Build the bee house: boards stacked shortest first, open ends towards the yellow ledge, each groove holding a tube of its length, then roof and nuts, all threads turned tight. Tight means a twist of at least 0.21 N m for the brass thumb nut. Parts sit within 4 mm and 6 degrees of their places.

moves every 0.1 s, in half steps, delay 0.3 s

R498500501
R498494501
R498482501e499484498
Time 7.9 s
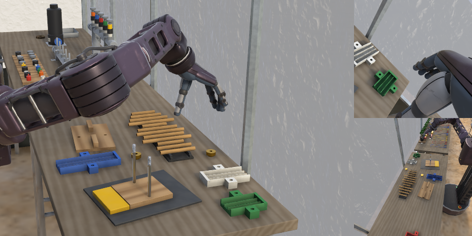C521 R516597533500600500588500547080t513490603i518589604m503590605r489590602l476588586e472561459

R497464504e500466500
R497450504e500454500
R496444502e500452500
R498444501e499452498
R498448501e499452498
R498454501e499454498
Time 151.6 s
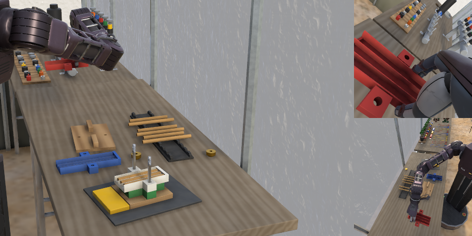C521 R413625731500600499468501595053t513510605i520577608m505575605r491536547l482535542e451596651

hold
hold
hold
hold
R506498480e521496488
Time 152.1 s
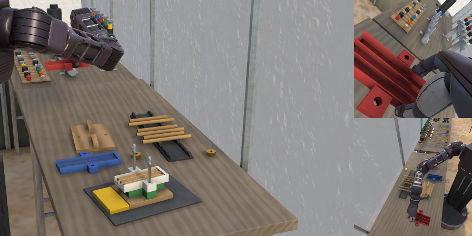C521 R414624731500600500468500595053t513510605i520577608m505575605r491536547l482535542e452596651

R514498460500498500500e543494473
R529498431e570488452
R540498411500496500500e585486431
R547498394498496501500
R548500387498496501500
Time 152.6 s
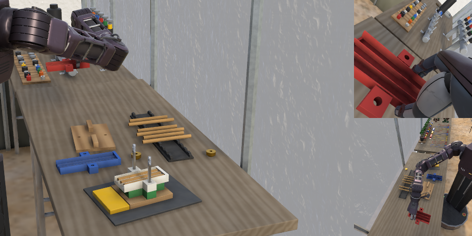C521 R417624724500600500468500595053t513510605i520577608m505575605r491536547l482535542e459595646

R548500387498496501500
R548498387498494501500
R550498386
R550498386498494501500
R550500386
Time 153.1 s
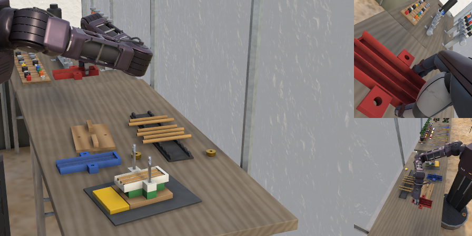C521 R429624698500600500465500594053t513510605i520577608m505575605r491536547l482535542e478593624

R550498386499496503500
R550498386498496501500
R549498388498494501500
R549500388498494501500
R549500388
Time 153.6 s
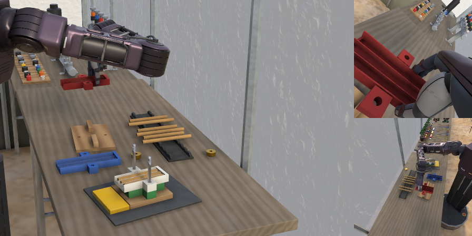C521 R442624670499600500461500592053t513510605i520577608m505575605r491536547l482535542e489582594

R549500388498496501500
R549500388498494501500
R550498390e447394410
R553498391498496501500e441426408
R553498391e438464405
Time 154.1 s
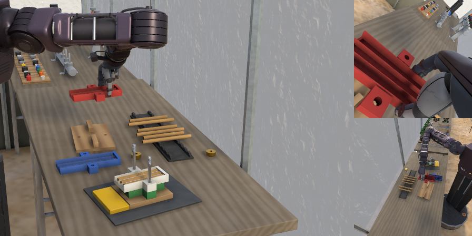C521 R454624643498600499457500590053t513510605i520577608m505575605r491536547l482535542e485554565

R552500389498496501500
R548500391498494501500t502528493
R548500391498494501500
R548500391498494501500
R549500388498494501500
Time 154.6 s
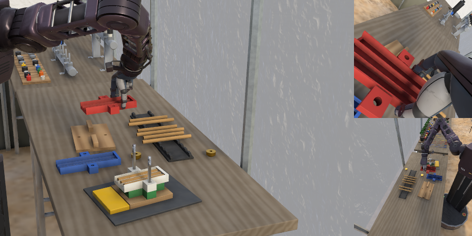C521 R467624616498600499455500589053t513510605i520577608m505575605r491536547l482535542e469545542

R550500390498494501500
R550500390498494501500
R550500390496494502500
R550498390496494502500
R550500395496494502500
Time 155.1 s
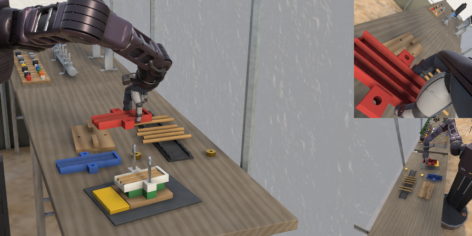C521 R479624589497600500452499588053t513510604i520577608m505575605r491536547l482535542e455549528

R545502404496494500500e503504501
R533512429e517492512
R520520458e519500511
R508518485498498501500e514508507
Re509504505
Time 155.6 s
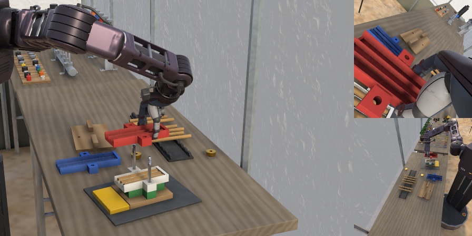C521 R490625564497600498449500586053t513510604i520577608m505575605r491536547l482535542e452551525

hold
hold
hold
hold
hold
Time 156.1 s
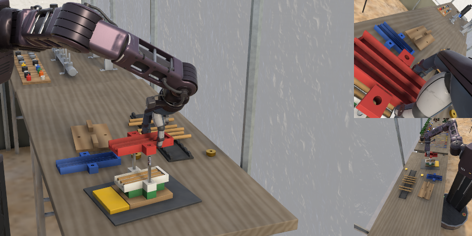C521 R491627562496600498448500586053t514510604i520577608m505575605r491536547l482535542e453552526

R499498507
hold
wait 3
R499504503500498500500
R499508503
R497510504500498500500
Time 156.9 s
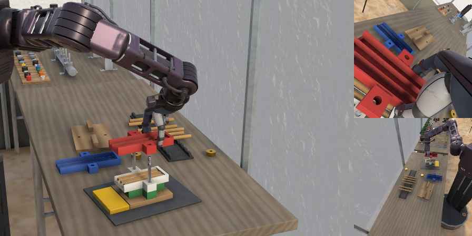C521 R492627562496600498448500586053t514510604i520577608m505575605r491536547l482535542e453552526

R497510504
R497510504
R499512503
R499512503
R499510503
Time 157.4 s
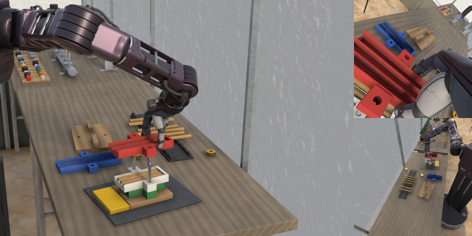C521 R491630563496600498447500585053t514510604i520577608m505575605r491536547l482535542e454553526

R498510501
R498510501
R499510503t500528493i500494500
R499510503
R497512504
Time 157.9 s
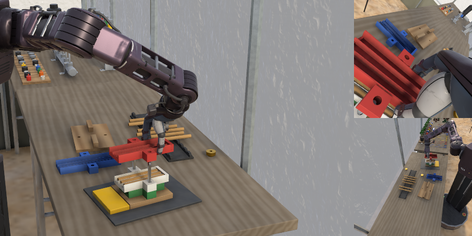C521 R492633562496600498447500585053t514510604i520577608m505575605r491536547l482535542e455555526

R497512504
R499510503
R499510503
R499510503
R499510503
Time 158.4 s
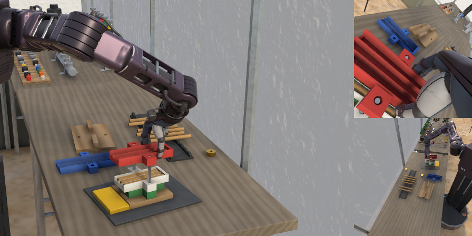C521 R492636563496600498447500585052t513511604i520577607m505575605r491536547l482535542e456557527

R498506501
hold
hold
hold
R497510504
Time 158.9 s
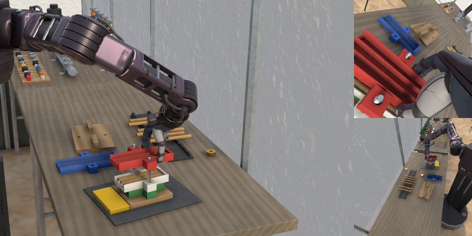C521 R492638562496600498447500585052t513511604i520577607m505575605r491536547l482535542e456558527

R497522504498498501500
R499532503
R499536503
R499534503
R499528503
R499514503
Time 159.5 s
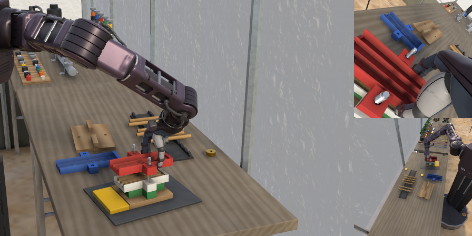C521 R492644563496600497447500585052t513511604i520577607m505575605r491536547l482535542e458562528

hold
hold
R497500504t500521497i500495501m500484498
Rt500507499i500498500m500494499
Rt500499500i500501500m500501500
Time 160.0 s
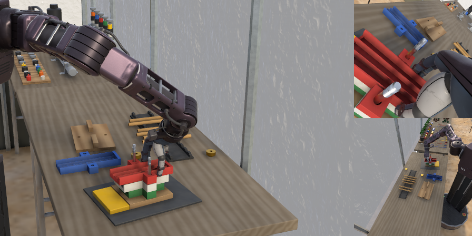C521 R492647563496600497447500585052t513511604i520577607m505575605r491536547l482535542e459564528

Rt500497500i500503500m500503500
Rt500496500i500505500m500505500
Rt500483499i500507499m500511500r500498502l500499503
Rt500486500i500507498m500507500r500499502
Rt500491500m500502500r500498506l500498505
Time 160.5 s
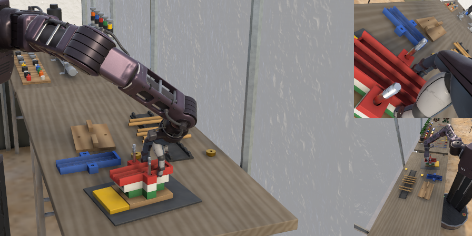C521 R491648563496600497447500585060t513507604i520580607m505578605r491536547l482535542e459564528

Rt499500500i500501500r500499504l500499502
Ri500497500
Rr500500502l501500501
Ri500498500
R498496501i500502499r500500502
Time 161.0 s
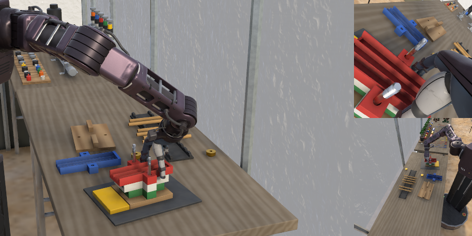C521 R491648563496600497447500585077t513495605i520585606m505584605r491534552l481533547e459564528

R498486501i500504498r500500502l500500501
R499472503l500500501
R499452503l500500501
R497436504l500500502e487460495
R498428501e485456496
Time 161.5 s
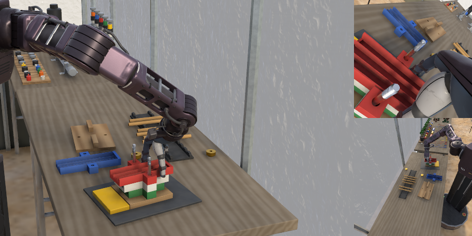C521 R492645562496600497447500585074t512495604i519581607m505584605r492534555l482533548e458563528

R497430504e486458498
R499444503
R499460503
R498480501
R499492503
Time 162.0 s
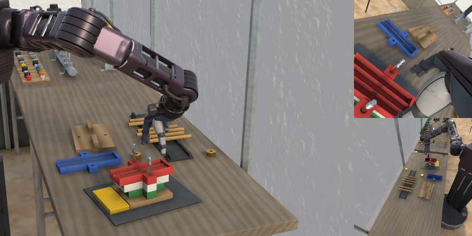C521 R491630563496600497447500584074t512495604i519581607m505584605r492534555l482533550e455553527

hold
hold
Rm500499500
Rt500498500i498505498m499486498
Rt500496500i496507498m499465486
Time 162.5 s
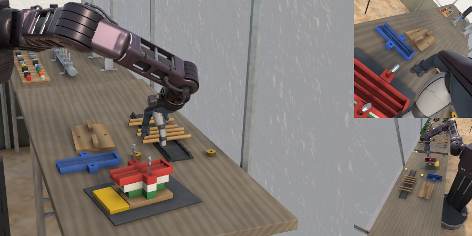C521 R492627563496600497447500585074t512495604i519581607m505584605r492534555l482533550e454552527

Rt500495499i494508497m500457467
Rm501470462
Rm501487472
hold
Rm500499496
Rt501499500
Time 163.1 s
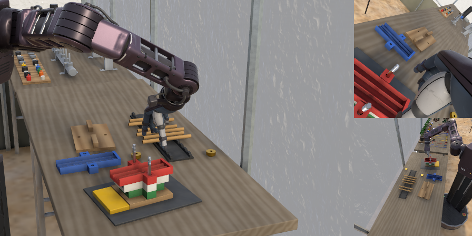C521 R492627563496600497447500585059t512490604i513587605m505538570r492534555l482533550e454552527

R499498512500502500500t501511501i500488501m500500499
R500498529499502503500
R505500557497504504500t500512501i500488500
R507500585496504506500i500491499
R510500606496506506500t500504499i500490500
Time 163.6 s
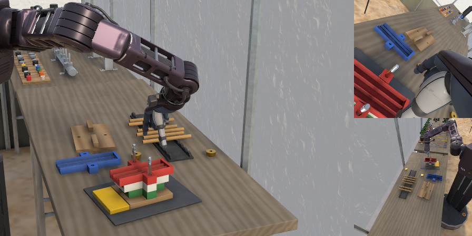C521 R492627564495600497447500585048t513496604i513577606m505536563r492534555l482533550e455552527

R511498617496506506500t500503498i500488500e559502550
R512500620496508506500t500508499i500488500e563504559
R511504621497508508500t500510500i500490500
R510510619497508508500t500511500i500495500
R511514618497508508500t500511500i500497500
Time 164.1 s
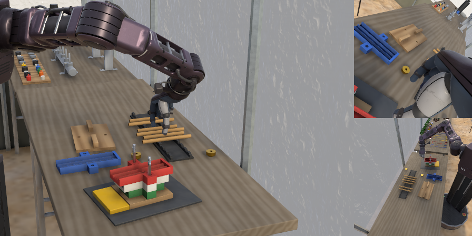C521 R494627589490599494451500587029t513507604i513561605m505536562r492534555l482533550e467552537

R511522618496508506500t500510500
R511528617496508506500t500505499i500491498m500500499l501500499
R510536615497508508500t500503500i500499500m500501500l501500500
R510542610497508508500t500508498i501492498m500500499l500500499
R510546610497508508500t501518494i502485494m500500498r500500498l500500498
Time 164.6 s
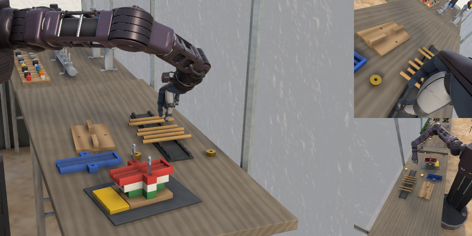C521 R497632617482598491457500590011t513522604i513554605m505536562r492534555l482533550e481559555

R511546608496506506500t499500500i499503500m500500501r500500501l500500501
R508552602496506506500i499509502r500500501l500500501
R508560587498506505500t499492503r500500501
R506560564
R502552532500502500500
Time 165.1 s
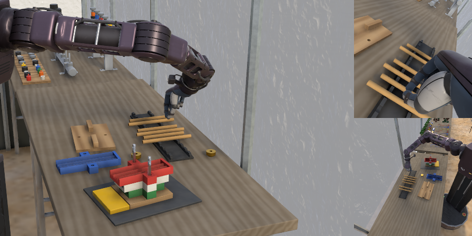C521 R500643643474596489462500593003t513528603i513550604m505537562r492534556l482533550e489572578

R499536512
R498518501
hold
hold
hold
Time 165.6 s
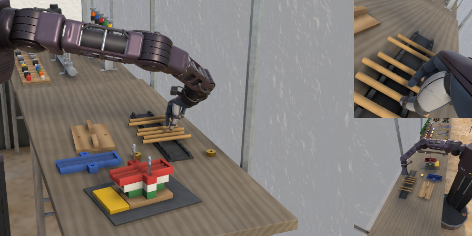C521 R501654652473596489464500593009t512524605i513554605m505537563r492534556l482533550e489580590

hold
R496498497
hold
R496498497
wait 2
R497512499
R497524499
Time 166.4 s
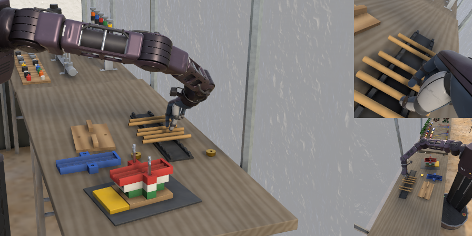C521 R501654652473596490464500593009t512524605i513554605m505537563r492534556l482533550e489579589

R497532499
R498528501
R498516501
R497506499
hold
Rt500506500i500497500
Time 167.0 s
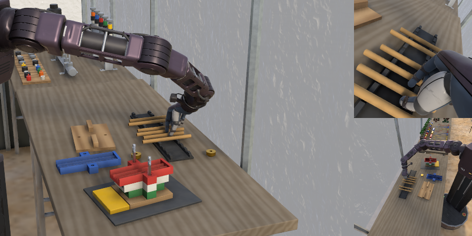C521 R501660651473596490464500593009t512524605i513554605m505537563r492534556l482533550e489583592

hold
Ri500497500
R498498501t500505500i500496501
Rt501500500
Rt500502500i500498500
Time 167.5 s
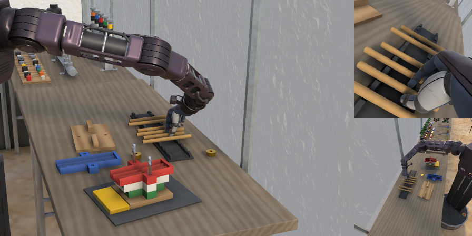C521 R501660651473596490464500593003t512528605i513552605m505537563r492534556l482533550e489583592

Rt501507498i501495498m500500499r500500499l501500499
Rt501512496i502491496m500500497r500500498l501500498
Rt501515495i502489496r500500497
Rt501513495i502489496m500500497l501500498
Rm500500497r500500498l501500498
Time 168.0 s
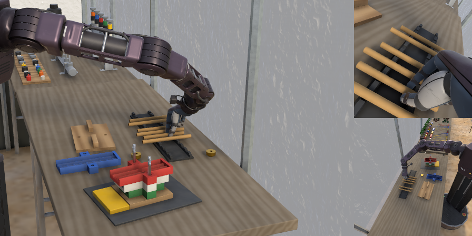C521 R501660651473596490464500593001t513529605i513550606m505537562r492534555l482533550e489583592

Rr500500498
R498496501m500500497r500500498l500500498
R498480501
R496460497m500500497r500500498l500500498
R496434482
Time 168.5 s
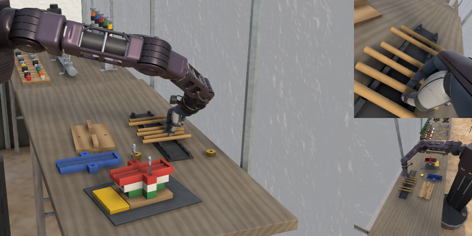C521 R501660651473596490464500593000t513531604i514550605m505537558r492534552l483533547e489583592

R494418463
R490416436501496497500m500500498r500501498l500501499
R485426416501494497500
R484434404501494497500
R482438400501494497500e475450405
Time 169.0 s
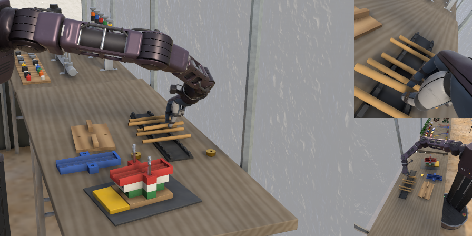C521 R500647647473596490464500593000t512531604i514550605m505537555r492533550l482533545e489573580

R483442398501494497500m500501499r500501499l500501499e466450408
R482448396501494497500e461458412
R482456391501494497500e455454419
R481464390503492496500e450460422
R480474388501492497500
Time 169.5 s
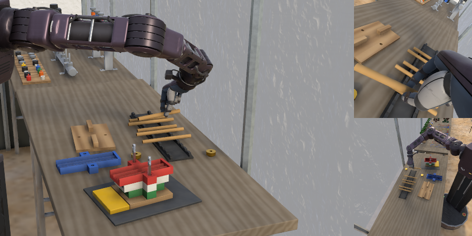C521 R497632623477597490459500591000t512531604i514550605m505538553r492535548l482534543e482560557

R480482388501494497500
R481490385501494497500
R481496385501494497500
R481498385501494497500t502511496r499501499
R481500385501494497500
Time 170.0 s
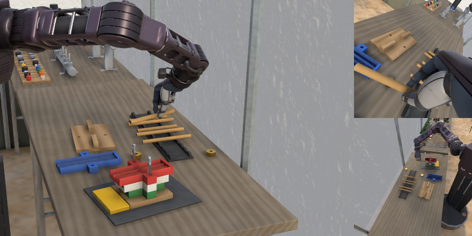C521 R492625596481598491455500589001t512531604i514550605m505538552r492535547l482535543e469552539

R482506387501494497500
R483516398501494497500e467494476
R490544432499496498500e496500497
R495570467e517520508
R499572494e524536509
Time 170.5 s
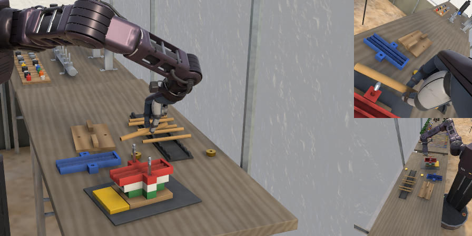C521 R488625567484598492450499587001t513531604i514550605m505538552r491536547l482535543e456551528

R499554503e516530506
R499526503
hold
hold
hold
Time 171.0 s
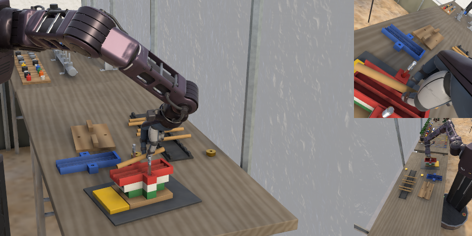C521 R487639561484598492449499586001t513531604i514550605m505538552r491536547l482535543e459556530

hold
hold
R498500505
hold
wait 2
R498504501500502500500t503511496i501488495
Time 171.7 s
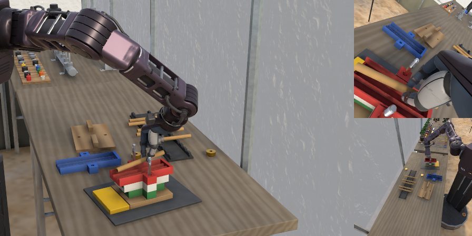C521 R487639561485598491449500586001t513531604i514550605m505538552r491536547l482535543e460556530

R500510500500506500500
R500516500499506503500
R501518502499506503500
R499518503
R499516503t500509497i501492497
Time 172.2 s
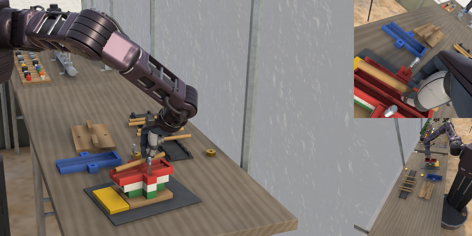C521 R488641561484598492451500587001t514530604i513549605m505538552r491536547l482535543e460557530

Rt500503499i500497499
R499504503t500499500i500501500
Rt500497500i500503500
Rt500496500i500504500
hold
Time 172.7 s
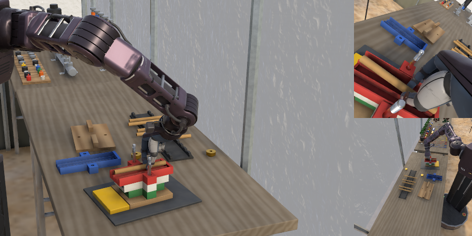C521 R488644561483598492453499588002t514529604i513550605m505538552r491536547l482535543e461559530

Rt500496500m500499502r500499502l500500501
Rt499497500m500499505r500499503l501498503
Rr501497504l500498504
Ri499501500m500500504r500499505l500499502
Rl500500501
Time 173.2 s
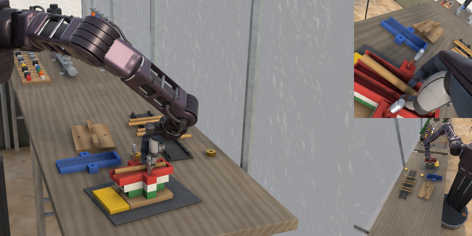C521 R488645561483598492453499588009t514524604i513554605m505538553r491535548l482535543e461560530

Rm500500502r500500502l501500501
Rm500500502r500500502
Rl500500501
R497490504m500500502r500500502l500500501
R497472504l500500501
R497446504m500500502l500500501
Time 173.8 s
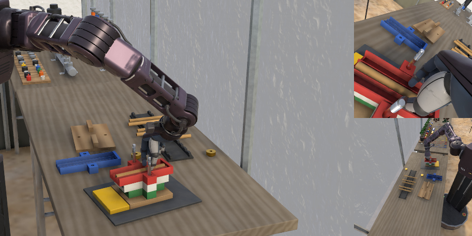C521 R488645561483598492453499588010t513523604i512556605m506537559r492534554l482533547e461559530

R497420504l500500501
R500420524498502501500t500503500i501498500l500500502e490454502
R502440561499502503500t500508498i501493498m500500499r500500498l501500500e510464517
R506468597498504505500t500502500i501498500m500500501r500501500l501500501e532480531
R509488613498504505500t500498500i500501500r500500501e545496539
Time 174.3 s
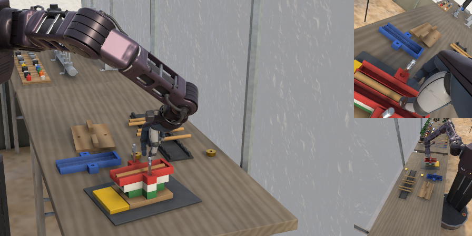C521 R488633561483598492453499588010t513523604i512556605m506537561r492534555l482533549e457551529

R507496618498504505500i499503501r500500501l500500501
R506500616499504503500
R505502615499504503500
R506506616499504503500
R507510618498504505500
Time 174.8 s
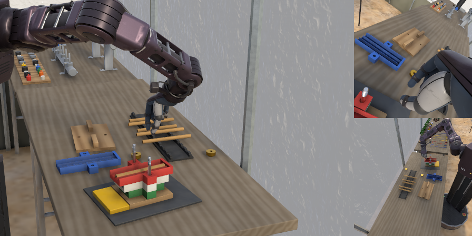C521 R489627584479597490455500589008t513525604i513554605m506537562r492534556l482533550e467550538

R507514618498504505500
R508520616498504505500
R506526612499504503500
R506530612499504503500
R505532610499504503500
